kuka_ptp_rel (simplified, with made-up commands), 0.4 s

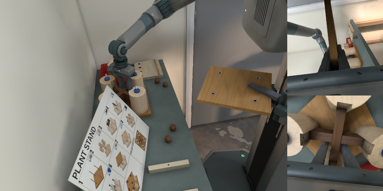R joints 56 35 -81 83 63 -76 -4, 616 -233 70, 0 0 -100, 80 -60 0, 40. L joints 8 41 -125 122 -108 -61 8, 78 -5 213, 55 -84 0, 0 0 -100, 15. Torso joints 911. Base. Camera 434 669 768, 8 -77 -63, -99 -1 -12

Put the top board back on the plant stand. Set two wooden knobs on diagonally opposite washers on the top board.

R: PTP_REL {A1 3.05, A2 2.08, A3 1.57, A4 5.70, A5 2.14, A6 -4.94, A7 2.20}
L: GRIP(0.0)
